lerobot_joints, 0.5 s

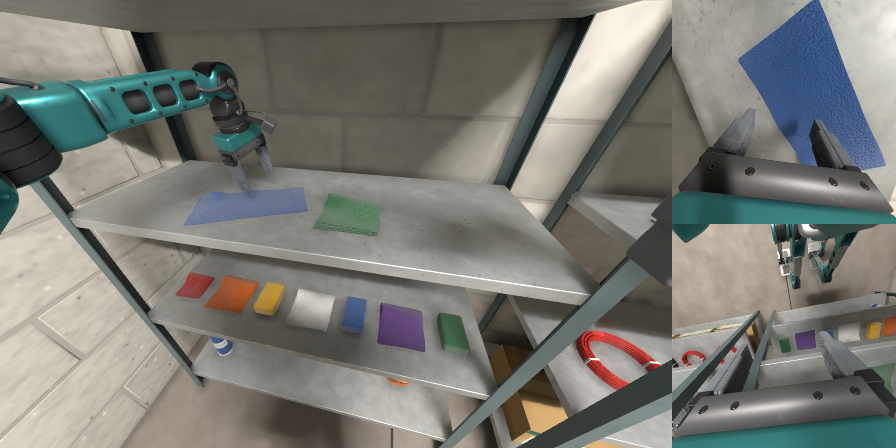R joints 134 55 -84 122 136 -109 77, 260 -200 1146, 0 0 -100, 0 100 0, 94. L joints 107 42 -101 62 -80 83 -88, 608 328 1013, 23 -6 -97, -93 28 -24, 77. Torso joints 141. Camera 126 19 1233, 81 17 -57, 21 -98 0
{"right_j1.pos": 134.5, "right_j2.pos": 55.0, "right_j3.pos": -84.3, "right_j4.pos": 122.3, "right_j5.pos": 136.3, "right_j6.pos": -109.0, "right_j7.pos": 76.9, "right_grip.pos": 100, "left_j1.pos": 107.1, "left_j2.pos": 42.4, "left_j3.pos": -100.5, "left_j4.pos": 61.6, "left_j5.pos": -80.3, "left_j6.pos": 83.4, "left_j7.pos": -87.7, "left_grip.pos": 81, "t1.pos": 141.3}

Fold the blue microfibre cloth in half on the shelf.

{"right_j1.pos": 134.5, "right_j2.pos": 54.9, "right_j3.pos": -84.3, "right_j4.pos": 122.3, "right_j5.pos": 136.3, "right_j6.pos": -109.1, "right_j7.pos": 77.0, "right_grip.pos": 100, "left_j1.pos": 107.2, "left_j2.pos": 45.1, "left_j3.pos": -101.2, "left_j4.pos": 61.9, "left_j5.pos": -80.1, "left_j6.pos": 92.0, "left_j7.pos": -125.1, "left_grip.pos": 99, "t1.pos": 140.8}
